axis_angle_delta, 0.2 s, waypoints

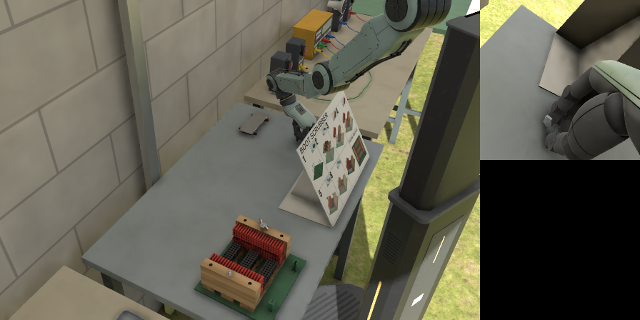R 520 -127 840, 0 0 -100, -96 -28 0, 8, tips 19 40 149, 31 68 150, 8 65 150, -13 49 72. Base. Camera -558 935 1942, 63 -45 -63, -57 -82 1

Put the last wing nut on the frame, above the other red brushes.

position: 0.0 0.0 0.0; gripper: 0.0; thumb: 0.2 1.5 -0.4; index: -0.2 -0.8 -0.3; middle: 0.0 -0.7 -0.3; ring: 0.0 0.1 -0.3
base: 0.0 0.0 0.0
